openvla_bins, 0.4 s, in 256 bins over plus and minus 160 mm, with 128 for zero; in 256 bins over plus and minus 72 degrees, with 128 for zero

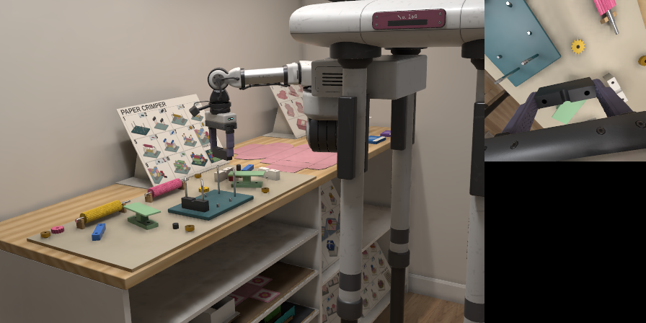R -64 -35 1770, 3 97 23, -58 -17 80, 83. Base. Camera 1381, -4 -97 -23

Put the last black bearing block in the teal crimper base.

136 133 67 128 100 121 169 128 128 128
